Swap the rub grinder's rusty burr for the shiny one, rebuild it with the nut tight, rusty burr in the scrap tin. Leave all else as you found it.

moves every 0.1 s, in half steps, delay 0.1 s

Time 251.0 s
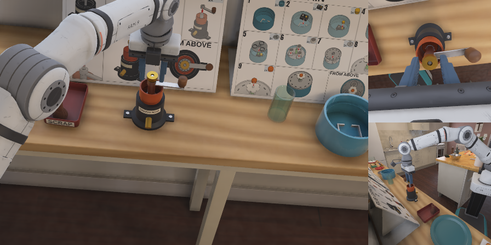C551 R503725467500600500600500504035e455650389

R500500500500380500500
R500500500500380500500
R502498499502382499500
R500500500502380499500
R500500500500380500500
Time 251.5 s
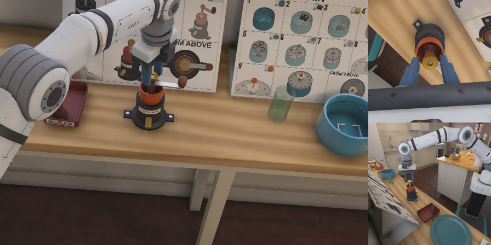C551 R503725467500600500549500587035e455651389

R499500498500380500500
R500500500500382500500
R500498500502382499500
R500500500502388499500
R500498500502426499500
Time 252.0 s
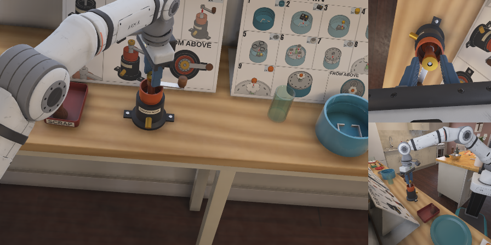C551 R503725467500600500450500587035e455651389

R500500500500468500500
hold
R500500500500500500465
hold
hold
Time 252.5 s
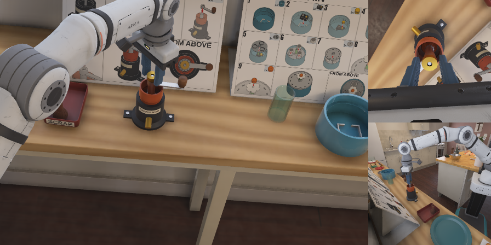C551 R503725467500600500432500573028e455650389

hold
hold
hold
R500500500500546500500
R500500500500592500500
R500500500498618501500
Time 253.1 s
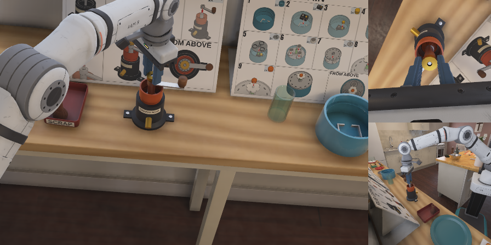C551 R503725467500600500447500585025e455650389

R500500500498618501500
R499500498500618500500
R499500498500618500500
R500500497500620500500
R500500497498620501500
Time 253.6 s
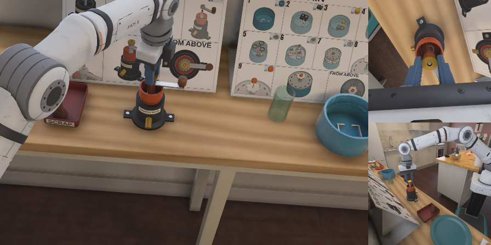C551 R503725467500600500544500590025e455650388

R500500497498620501500
R500500497498618501500
R500500497498618501500
R499500498500620503500
R499500498500620503500
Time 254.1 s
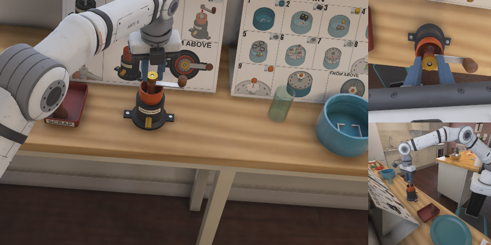C551 R503725467501600500600499509025e455650389

R499500498500620503500
R499500498498618501500
R499500498500618500500
R499500498500620500500
R499500498501620502500
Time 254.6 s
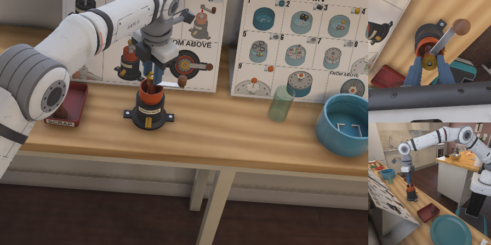C551 R503725467501600500559499420025e455651389

R499500498501620502500
R499500498500618503500
R499500498501618502500
R499500498500620500500
R499500498500620500500
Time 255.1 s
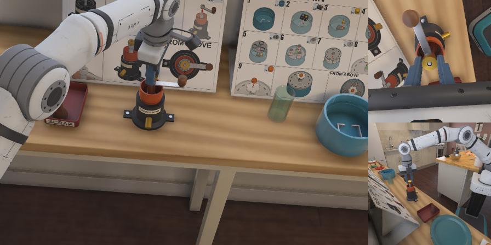C551 R503725467500600500462500407025e455650389

R499500498500614500500
R499500498500586500500
R499500498498556501500
R499500498498540501500
R499500498500536500500
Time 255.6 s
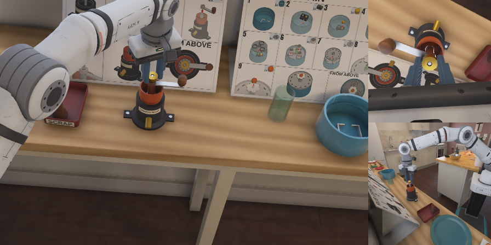C551 R503725467501600500409500458025e455650389

R499500498500534500500
R499500498500534500500
R499500498500536500500
R499500498500534500500
R499500498500526500500
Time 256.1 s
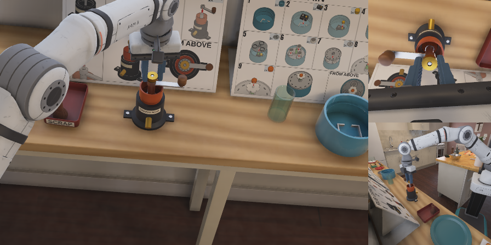C551 R503725467501600500401501487025e455650389

R499500498500518500500
R499500498500514500500
R499500498500514500500
R499500498500514500500
R500500500500496500500
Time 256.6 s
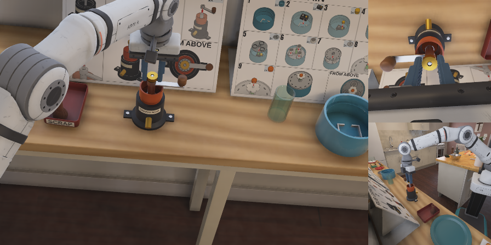C551 R503725467501600500400501501025e455650388

R500500500500492500500
hold
hold
hold
R500500500500500500517
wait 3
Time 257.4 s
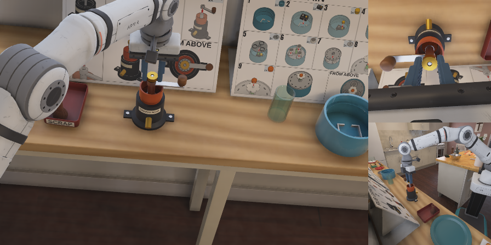C551 R503725467501600500400501499028e455650389

hold
hold
R500494500
R500484500
R499470498
R497454497
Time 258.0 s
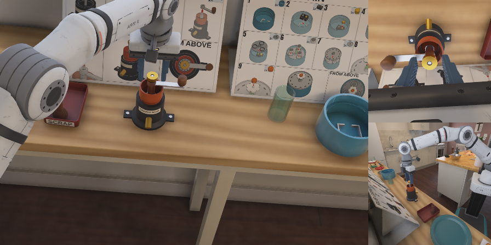C551 R503724467501600500400501499042e455650388

R495440491
R484430474
R473430455
R463444440
R462462438
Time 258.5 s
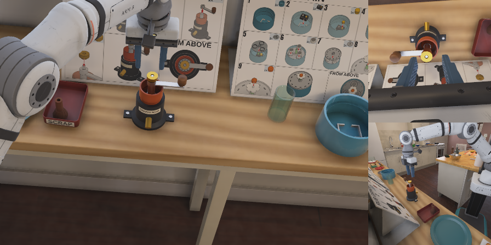C551 R500710462501600500400501499042e451641383

R469478453
R480486470
R491494486
hold
hold
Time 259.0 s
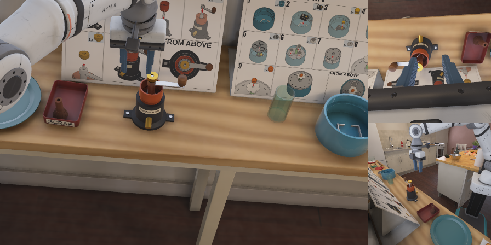C551 R494704452501600500400501499042e445630373

hold
hold
hold
hold
hold
